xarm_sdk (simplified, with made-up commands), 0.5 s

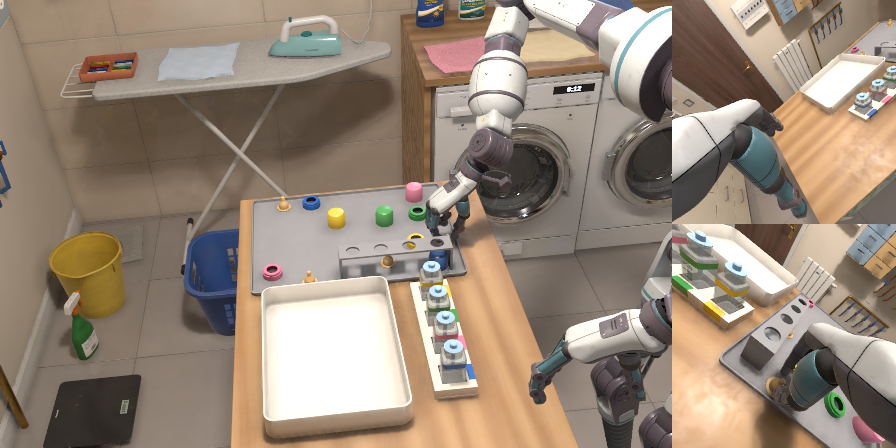R 405 -416 44, 0 0 -100, 99 -16 0, 10, tips 21 37 153, 23 79 155, 9 55 93. L 599 353 352, 1 0 -100, -87 50 0, 119, tips 21 14 152, 30 -130 154, 6 -130 154. Base. Camera 1194 942 1268, -27 -75 -60, -92 38 -6
right.set_servo_cartesian([405.2, -415.6, 43.8, -179.8, 0.0, 81.0])
right.set_gripper_position(70)
right.move_thumb(21.5, 36.5, 153.3)
right.move_index(23.3, 79.0, 154.6)
right.move_middle(8.6, 54.5, 93.1)
left.set_servo_cartesian([599.3, 353.0, 352.0, -179.8, 0.4, -119.9])
left.set_gripper_position(850)
left.move_thumb(21.4, 13.5, 151.9)
left.move_index(29.9, -129.6, 153.6)
left.move_middle(5.8, -130.1, 154.5)
base.move(0.0, 0.0, 0.0)

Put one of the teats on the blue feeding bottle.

right.set_servo_cartesian([405.0, -415.6, 42.5, -179.9, 0.0, 80.9])
right.set_gripper_position(43)
right.move_thumb(21.5, 41.0, 153.3)
right.move_index(23.4, 76.5, 154.6)
right.move_middle(8.7, 54.5, 93.1)
left.set_servo_cartesian([599.3, 353.4, 351.9, -179.8, 0.4, -119.9])
base.move(0.0, 0.1, 0.0)
